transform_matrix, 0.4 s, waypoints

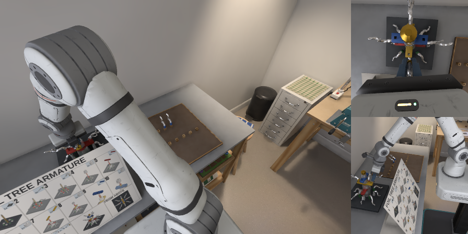R 582 217 176, 30 4 -95, 13 -99 0, 13. Base. Camera -10 104 781, 57 -39 -72, -57 -82 0
matrix: 0.945 0.133 0.299 0.582 0.126 -0.991 0.042 0.217 0.301 -0.002 -0.953 0.176; gripper: 0.013
base: 0.000 0.000 0.000

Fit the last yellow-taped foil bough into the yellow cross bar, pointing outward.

matrix: 0.942 0.142 0.305 0.601 0.136 -0.990 0.040 0.222 0.308 0.004 -0.951 0.173; gripper: 0.012
base: 0.000 0.000 -0.001
